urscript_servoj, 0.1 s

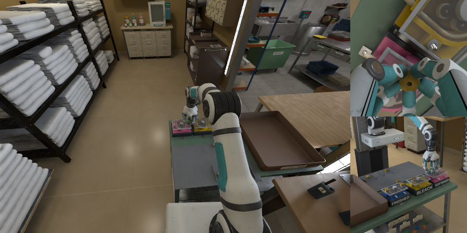R joints -6 49 73 0 57 -162, 715 68 955, 0 0 -100, -98 21 0, 20, tips 0 -16 146, 17 -5 146, 11 15 146, -11 15 146, -17 -5 146. Torso joints 723. Base. Camera 26 186 1673, 72 -2 -70, -2 -100 0
servoj([-0.1007, 0.8577, 1.2789, 0.0038, 0.9985, -2.8279])
rq_move(223)
set_thumb([0.000, -0.016, 0.146])
set_index([0.017, -0.005, 0.146])
set_middle([0.011, 0.015, 0.146])
set_ring([-0.011, 0.015, 0.146])
set_little([-0.017, -0.005, 0.146])
set_torso([0.723])
set_base([0.000, 0.000, 0.0000])

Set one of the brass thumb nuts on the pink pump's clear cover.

servoj([-0.1009, 0.8670, 1.2779, 0.0033, 0.9909, -2.8187])
rq_move(246)
set_thumb([0.000, -0.008, 0.142])
set_index([0.006, -0.003, 0.140])
set_middle([0.004, 0.007, 0.140])
set_ring([-0.003, 0.005, 0.139])
set_little([-0.007, -0.001, 0.140])
set_base([0.000, 0.000, 0.0002])
